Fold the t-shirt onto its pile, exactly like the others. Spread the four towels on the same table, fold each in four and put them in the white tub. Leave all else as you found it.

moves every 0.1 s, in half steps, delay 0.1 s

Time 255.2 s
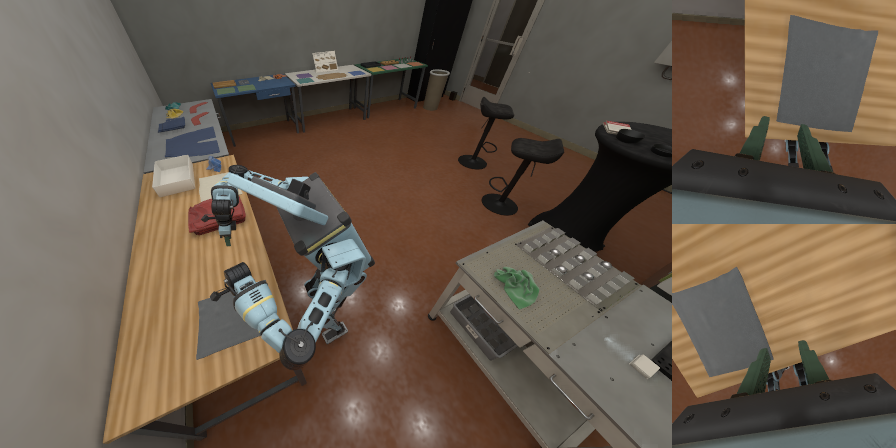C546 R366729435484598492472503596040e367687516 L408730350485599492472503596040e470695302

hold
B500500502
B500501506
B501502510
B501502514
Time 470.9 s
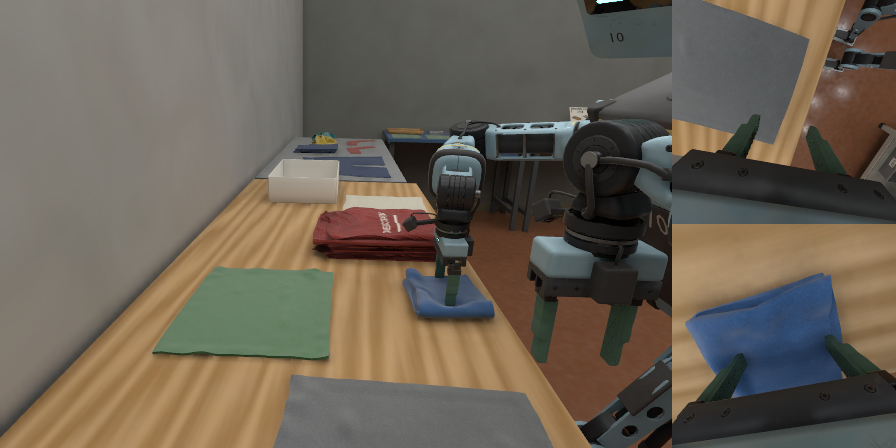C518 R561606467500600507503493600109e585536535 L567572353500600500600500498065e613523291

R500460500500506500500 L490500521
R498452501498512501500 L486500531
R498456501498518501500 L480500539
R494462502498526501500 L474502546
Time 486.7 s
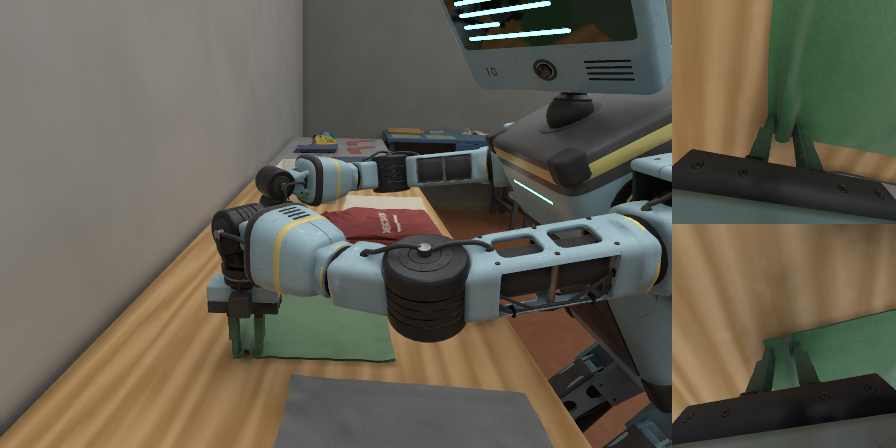C518 R468610492500600500600500497025e536556528 L467612411501600500600499498026e528557366

R509506501500500500495 L510508498500500500495
L506508500
hold
L502508499
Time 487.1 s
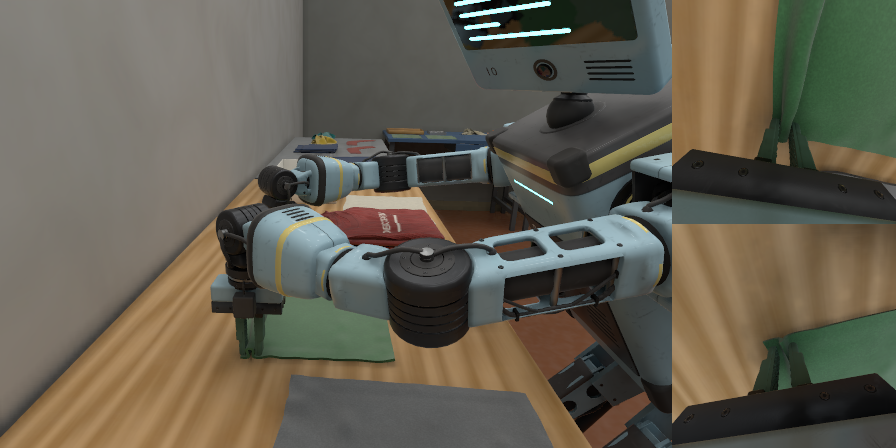C518 R469610492500600499600500497015e536556530 L468612411501600500600499498015e528558364

R498502501500500500500 L498500501500500500500
hold
R500502500
hold
L500502500
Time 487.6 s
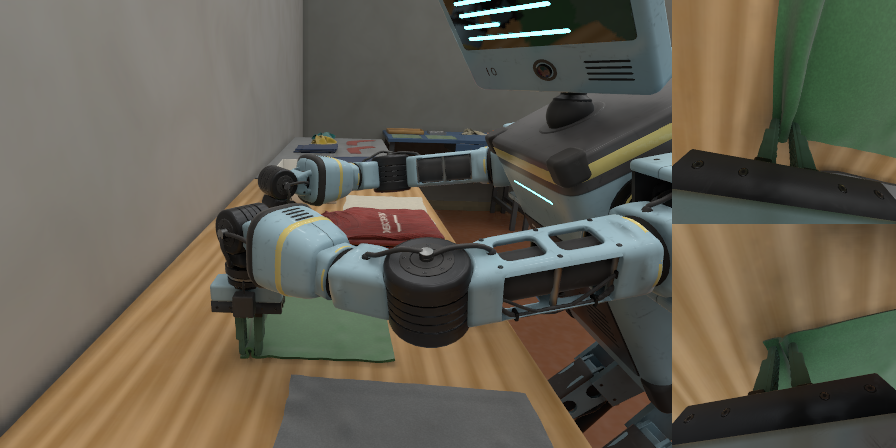C518 R469609492500600499600500497014e536556530 L468611411501600500600499498015e528558364

R500502500500500500493 L502504499500500500493
R502504499500500500493 L504504501500500500493
R504506501500500500495 L506506500500500500493
L504506499500500500494
L502506499499500498494
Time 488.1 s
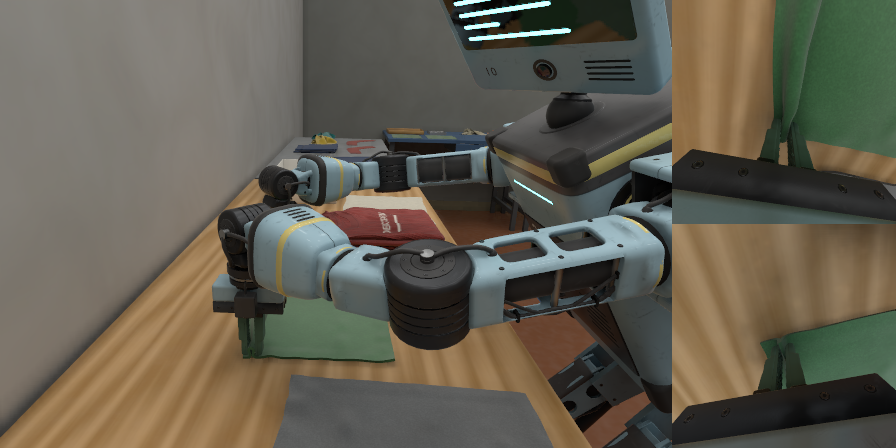C518 R469610492500600499600500497006e537557530 L469612411500600500600500498011e529558363

R502506499 L500506500499500498495
hold
R502506499499500498490
hold
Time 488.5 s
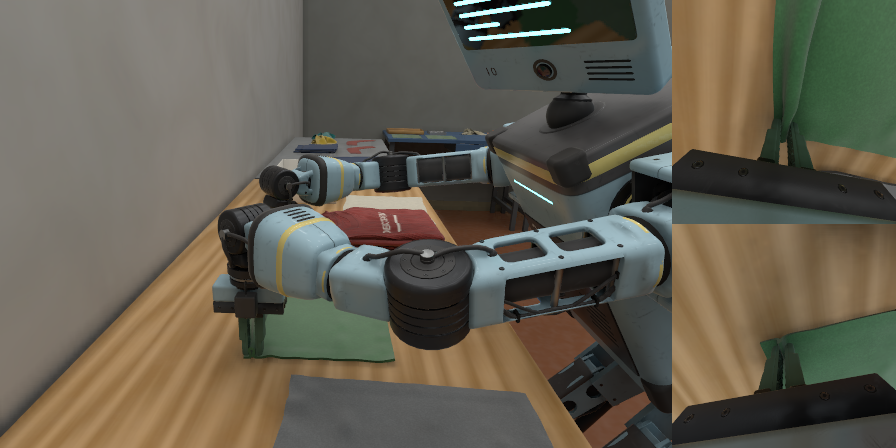C518 R469610492499600499600501497005e537557531 L469612411501600500600499498011e528558363

hold
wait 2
R504498499502500499500 L502496499
R506486500 L506484500500500500500
R508476499502498499500 L509472501
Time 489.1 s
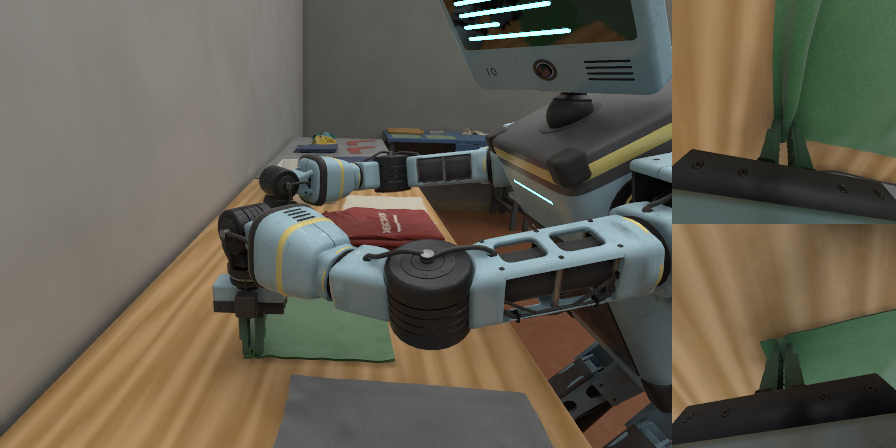C518 R470609492500600499600500497004e537557531 L469611411501600500600499498011e528558363

R512466498 L513464502501500502500
R520464497501498502500 L520464501499500504500
R525464499499500504500 L523464500500500506500
R532468499500500506500 L530466500501500508500
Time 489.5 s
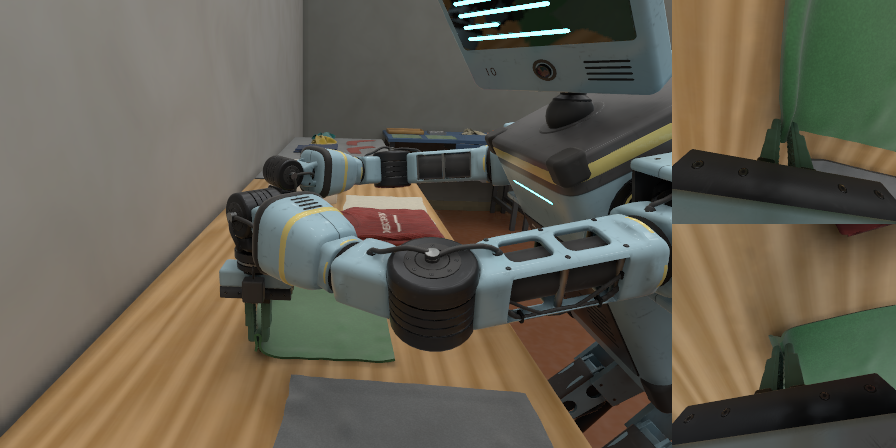C518 R473603491499600500600501498004e537554534 L472604412499600500600501498011e529556359

R536470500501500508500 L536470500501500508500
R538478499500500513500 L538480499500500511500
R538486499499500515500 L538488499501500515500
R539492501500500517500 L540492500500500517500
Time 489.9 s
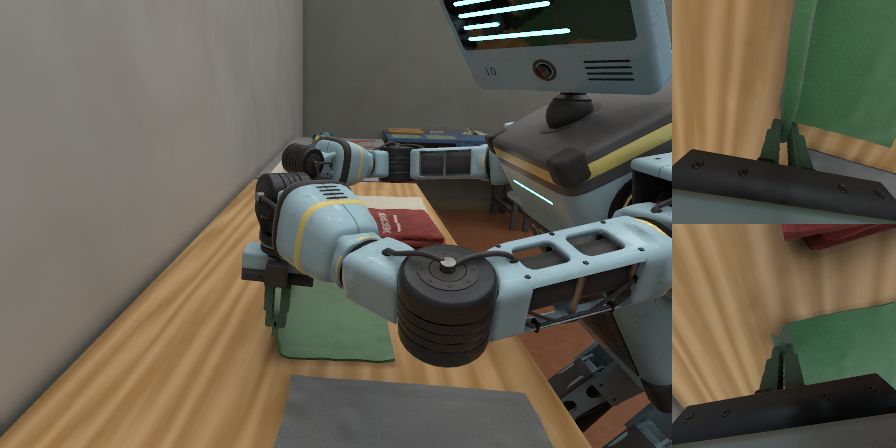C518 R480596491491600501600509498004e542553542 L479598411491600500600509498011e531555351

R540494500501500519500 L540494500501500519500
R542496499501500521500 L540496500501500519500e514498463
R542496498499500522500 L540498500501500519500e514500467
R540500498499500522500 L540500498499500522500
